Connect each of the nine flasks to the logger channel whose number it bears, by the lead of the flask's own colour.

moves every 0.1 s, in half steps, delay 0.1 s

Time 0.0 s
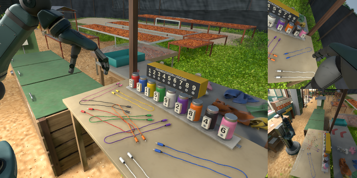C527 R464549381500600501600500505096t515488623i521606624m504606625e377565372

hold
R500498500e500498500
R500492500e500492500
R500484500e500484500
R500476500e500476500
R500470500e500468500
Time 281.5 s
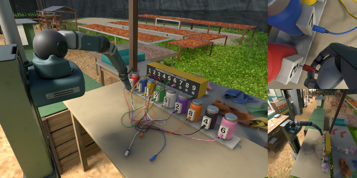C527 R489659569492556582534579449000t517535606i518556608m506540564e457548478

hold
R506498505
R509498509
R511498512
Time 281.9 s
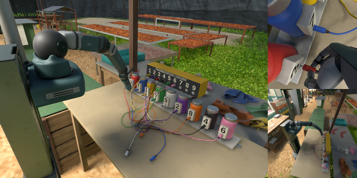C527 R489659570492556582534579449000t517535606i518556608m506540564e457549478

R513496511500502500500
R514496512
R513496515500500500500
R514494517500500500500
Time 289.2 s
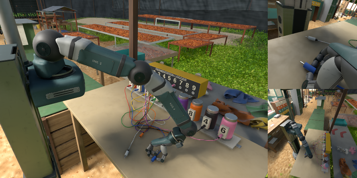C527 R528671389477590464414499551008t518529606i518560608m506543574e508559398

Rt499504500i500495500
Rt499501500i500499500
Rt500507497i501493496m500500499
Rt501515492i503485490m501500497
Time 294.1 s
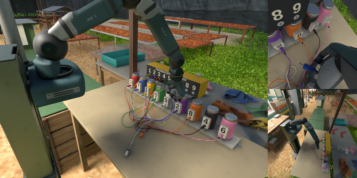C527 R555616451463583541569554452000t517535606i519556608m505540564e498491422

R510480562518556487500
R516488560517548490500
R522500558515538494500
R528516546510522497500
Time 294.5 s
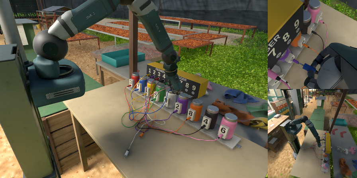C527 R559612465490579561551556435000t517535606i519556608m505540564e494488427

R530526535506508498500
R525526524
R518518514
R509510506
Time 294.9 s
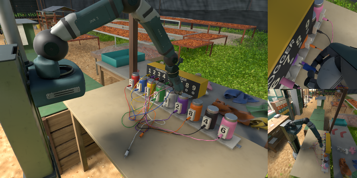C527 R566617473495577564547558434000t517535606i519556608m505540564e497496432

hold
hold
R499498498500500500500
R500498500
R502498503496498505500
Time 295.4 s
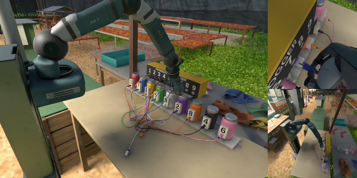C527 R566618473496577564548558434000t517535606i519556608m505540564e497497432

R502496506494496509500
R505496507496496508500
R506498505
R507500507
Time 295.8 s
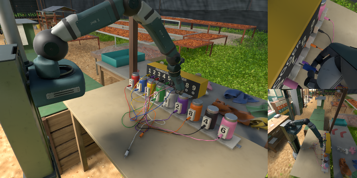C527 R567617474490578562546559433000t517535606i519556608m505540564e497499433

R507500507
R509500506
R508500504
R506500505
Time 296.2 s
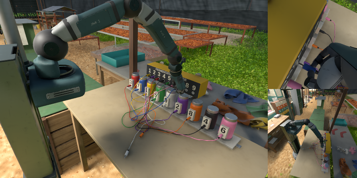C527 R568617475490578562546559433000t517535606i519556608m505540564e498500433

R506498505
hold
hold
hold
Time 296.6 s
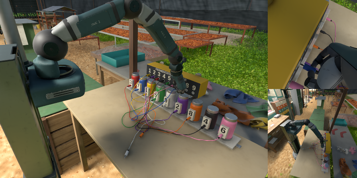C527 R569617476490578562546559433000t517535606i519556608m505540564e498501433

R506500505
R510500507
R513498511500500500500
R513498511
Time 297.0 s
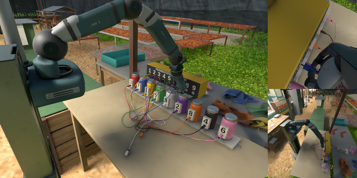C527 R570617476490578562546559433000t516535606i519557608m505540564e498502434

R514498512500500500500
R515498514500502500500
R516498516
R516498516500500500500
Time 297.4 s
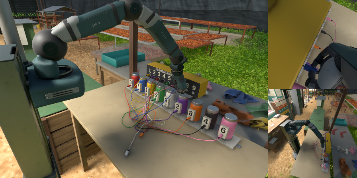C527 R570617477490578562544559433000t515535605i518557608m505540564e499503434

hold
R510496510
hold
hold
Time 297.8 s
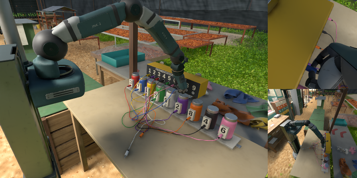C527 R571617478490578562544559432000t515535605i518557608m505540564e499504434

R507496507t502510495i502489494
R505498504500500500500t500500501i500499500
R504498502t500498500i500502500
R500498500t501496500i500503500
R499494496500500500500t500490500i499510499m500501503
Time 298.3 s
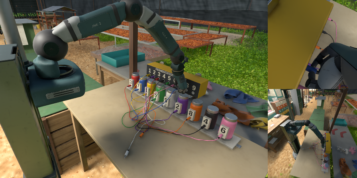C527 R571617478491578562544559432002t515533606i518560609m505540564e499503434

R502488489t499484501i498518498m501501505
R502480482500502500500t501489501i498514499m501501506
R501476477i499506500m501501505
R492478471497494502500m500502505
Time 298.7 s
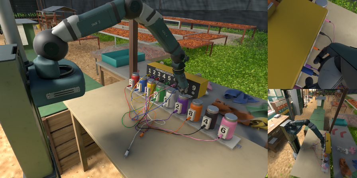C527 R571614475491578562543559432024t515520607i516576607m506541569e498501433

R481484467493484505500m500502504
R473494465492474506500
R466504465490466507500
R462512468490458507500
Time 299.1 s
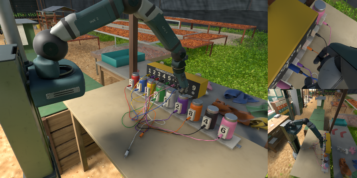C527 R565612466478581555553557437025t516519607i516575608m506543574e497495429

R458516468490454507500
R451520466490450510500
R447520464491446511500
R447520464492442513500
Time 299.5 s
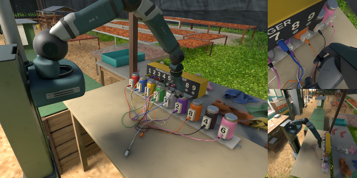C527 R554616458455582536570557456025t516519607i516575608m506543574e497494427

R451520466493438515500
R456518472494434516500
R462514478496434515500
R471510484499434516500
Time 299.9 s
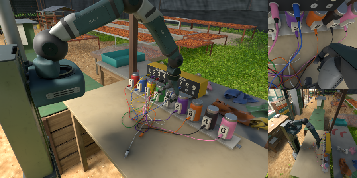C527 R544620451436577505576564490025t516519607i516575608m506543574e498495426

R477506489500434517500
R484504494502434516500
R486504498503434518500
R486504498504434517500
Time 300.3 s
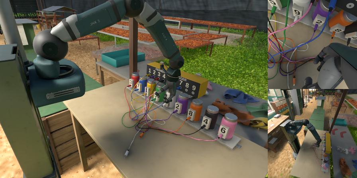C527 R539620448433569472563573527025t516519607i516575608m506543574e500500428

R486504498506436518500
R486502498507436520500
R486504498508436519500
R486504498511436519500
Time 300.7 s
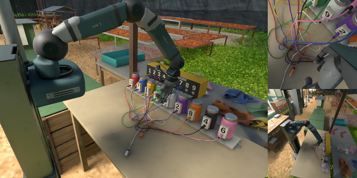C527 R537621446445562445532577555025t516519607i516575608m506543574e501505432

R485502496512436521500
R484502499513438522500
R484504499513438522500
R483506497515438524500
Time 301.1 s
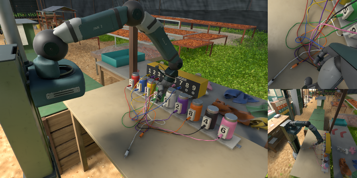C527 R534621445463561430494574567025t516519607i516575608m506543574e501508434

R485506496517440524500
R482512496517440524500
R478522493519440526500
R476532490520442528500
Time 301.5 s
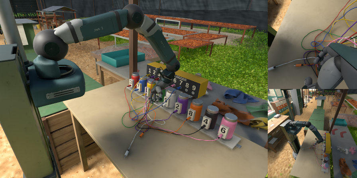C527 R531624444485566426451560563025t516519607i516575608m506543574e500511437

R475540489522444528500
R474550487522444528500
R470560485525444531500
R467566484526446530500
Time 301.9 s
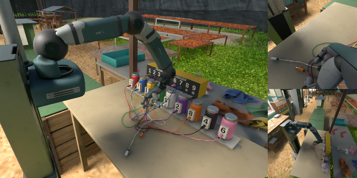C527 R526634442500576435417536542025t516519607i516575608m506543574e501517439

R468568483529448531500
R471564484526454530500
R475562486524460527500
R479560488519470521500
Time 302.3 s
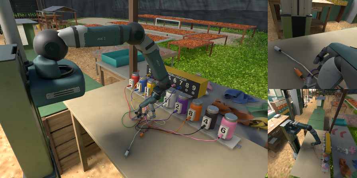C527 R519651439501589455401506508025t516519607i516575608m506543574e502531440

R485558489515480514500
R491548491
R498534494
R500518497
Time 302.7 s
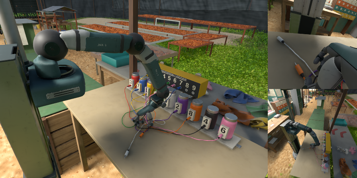C527 R517661437499592461400499500025t516519607i516575608m506543574e502539439

R500506500500500500500
R500500500
hold
R499500496t501504500i501495500
R496508473502506499500
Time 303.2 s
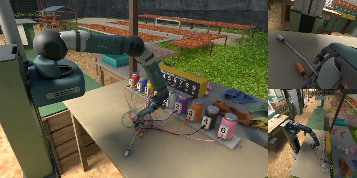C527 R517662437499592461400499500025t516519607i516575608m506543574e502542438

R492514454503510500500i501495500
R493510463503506500500
R498506487
R497516500t500500499i500498499
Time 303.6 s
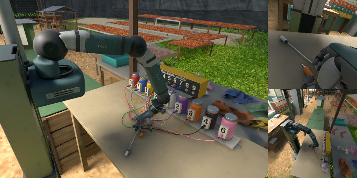C527 R515665430497593463400499504018t517523607i517569608m506543574e505541434

R497528500t500505498i501493498m500500498
R500530497500502500500t500500499i500498499m500501500
R500526497t501506498i501494498m500500498
R500514500t500500501i499504501m500500501
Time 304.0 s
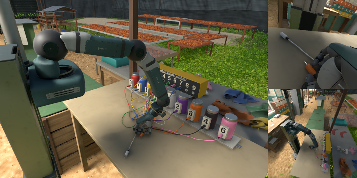C527 R515670430497593462400499505014t517525605i518565606m506544573e504548433

hold
Rt499497502
R500502500
R500502500500500500500t499497501
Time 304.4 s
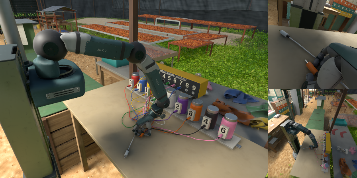C527 R515671430497593462400499505014t518527606i517568607m506543574e504548433

hold
Rt499497501
Rt500503501i501496500
R504502499
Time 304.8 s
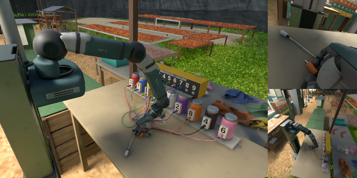C527 R515671430497593462400499505015t518526606i517568607m506543574e504548433

R504504499i500496500
Rt500503500i500496500
Ri500496500
R499504498t499502500i500495500
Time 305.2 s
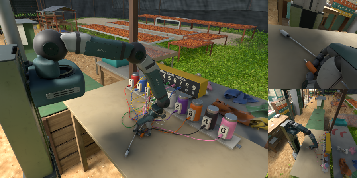C527 R516671430498593462400499505010t518529606i518564607m506543574e504548433

Rt499503500i500496500
Rt499503501i500496501
R499504498t500502499i501497499
Rt501511495i502490494m500500498
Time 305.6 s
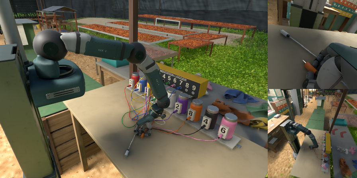C527 R516671430497593462400499505005t518532606i518560608m506543574e504548433

Rt502519490i504483488m500500497
Rt502520489i504482488m500500497
Rt502519490i504481488m500500497
Rt503519490m500500497
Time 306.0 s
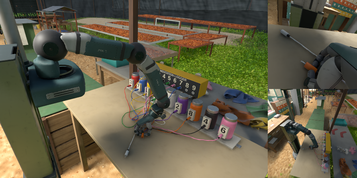C527 R516672430497593462400499505000t517535604i519558606m506544571e504549433

Rm500500497
Rm499495498
Rm499497495
Ri504480487m499498496
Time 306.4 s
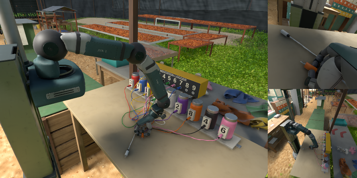C527 R516671430497593462400499505000t517536604i519558607m506542568e504549433

hold
hold
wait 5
R497488500
R500470500499502498500
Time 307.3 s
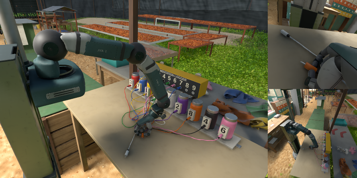C527 R516671430497593462400499505000t517536604i519558607m505540564e504549433

R508450504494508495500
R517436507487516489500
R530422511480528482500
R539412514475538476500
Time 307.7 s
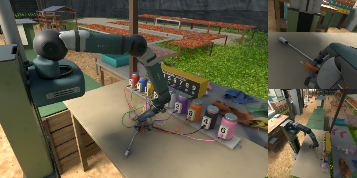C527 R518659430499590457401506514000t517536604i519558607m505540564e505534434

R545408515473544472500
R546406514471550474500
R544406510473552475500
R546408509475552476500
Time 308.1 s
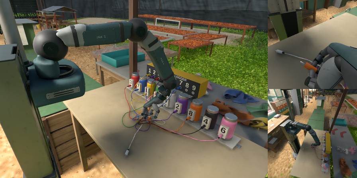C527 R528638433498579439415531543000t517536604i519558607m505540564e504518432

R543418506475554476500
R540434504477556475500
R537452501478556476500
R533464498479556478500
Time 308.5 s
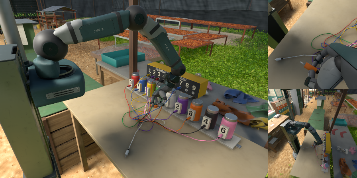C527 R537621434485569430447554565000t517536604i519558607m505540564e503510429

R529476496481556479500
R527484493482558478500
R524490493483558480500
R520492493483558480500
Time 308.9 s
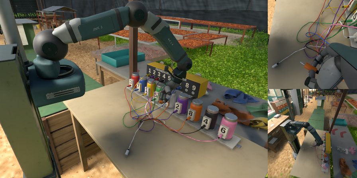C527 R542616433464563431487570571000t517536604i519558607m505540564e504507425

R517494493486560480500
R514494492486560480500
R514492495489560481500
R511492495489560481500
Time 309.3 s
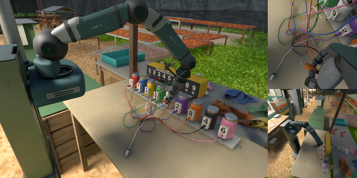C527 R545615432445563446528576559000t517536604i519558607m505540564e503503422

R509492496490560483500
R506494498491560484500
R506494501493562483500
R504496502494562482500
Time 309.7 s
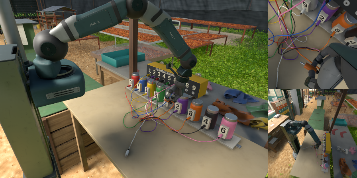C527 R547614432434567466556574537000t517536604i519558607m505540564e502499419

R503496505496562483500
R506494508497562485500
R508494514498562484500
R512494521500562483500
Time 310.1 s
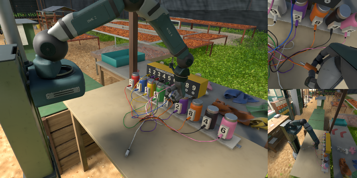C527 R548613434434575496575566502000t517536604i519558607m505540564e500492417

R518494529503562483500
R523492535504562485500
R529492541507562485500
R535492546510560486500
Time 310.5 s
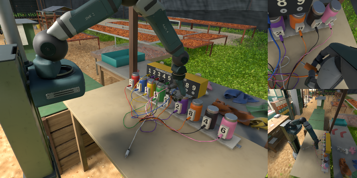C527 R553612443451582530573557463000t517536604i519558607m505540564e496488419

R537494549511558487500
R540496550514554488500
R542504549512546489500
R544514548511538492500
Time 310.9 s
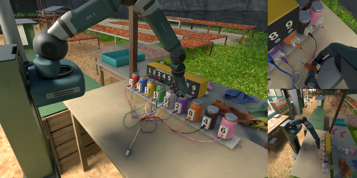C527 R561611453474582550560555441000t517536604i519558607m505540564e496489422

R541524540507522495500
R534528530503508498500
R524524520
R516518513
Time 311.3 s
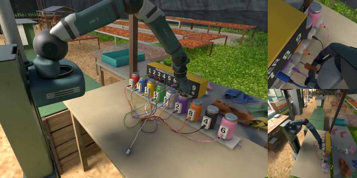C527 R570615462487580558550556434000t517536604i519558607m505540564e499497426

R509508506
hold
hold
R500500500
